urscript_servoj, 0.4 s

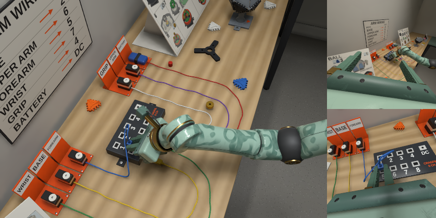R joints 41 -1 -24 84 19 -87 51, 657 -108 71, 71 0 -71, 0 -100 0, 14. L joints 14 66 27 126 -89 66 -45, 454 296 404, 65 -72 -24, -76 -63 -18, 110. Torso joints 302. Base. Camera 392 231 826, 25 -52 -82, -92 -39 -4
servoj([0.7080, -0.0099, -0.4273, 1.4724, 0.3343, -1.5111, 0.8917]) # right
rq_move(223) # right
servoj([0.2504, 1.1600, 0.4672, 2.1929, -1.5605, 1.1448, -0.7826]) # left
rq_move(0) # left
set_torso([0.302])
set_base([0.000, 0.000, 0.0000])

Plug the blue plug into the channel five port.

servoj([0.7022, -0.0114, -0.4323, 1.4714, 0.3266, -1.5045, 0.8939]) # right
rq_move(255) # right
set_base([0.000, 0.000, 0.0003])
